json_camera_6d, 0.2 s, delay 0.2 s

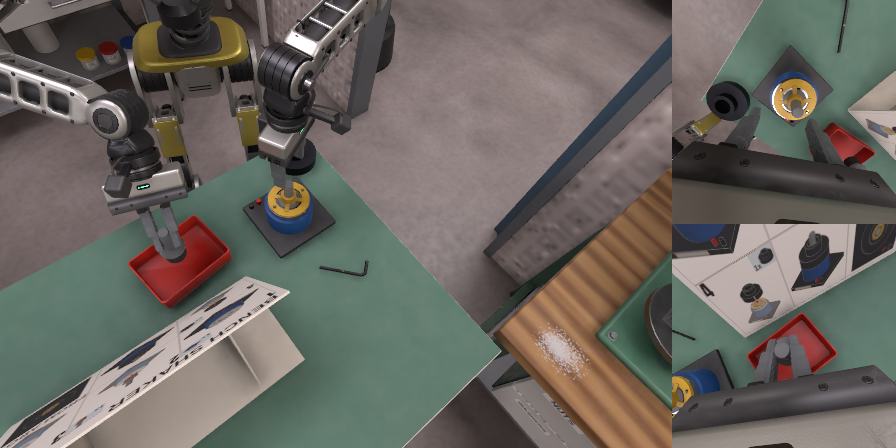R -279 28 664, 13 87 47, -93 27 -24, 17. L -84 -104 723, -8 48 87, -39 79 -47, 64. Camera 741, 9 -48 -87
{"right": {"position": [-0.279, 0.028, 0.664], "rotation": [0.333, 0.410, -0.849, -0.934, 0.266, -0.238], "gripper": 0.017}, "left": {"position": [-0.084, -0.104, 0.723], "rotation": [0.916, 0.381, -0.127, -0.394, 0.788, -0.473], "gripper": 0.064}}

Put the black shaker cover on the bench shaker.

{"right": {"position": [-0.279, 0.027, 0.664], "rotation": [0.333, 0.410, -0.849, -0.934, 0.265, -0.239], "gripper": 0.000}, "left": {"position": [-0.083, -0.176, 0.779], "rotation": [0.933, 0.346, -0.097, -0.349, 0.807, -0.477], "gripper": 0.080}}
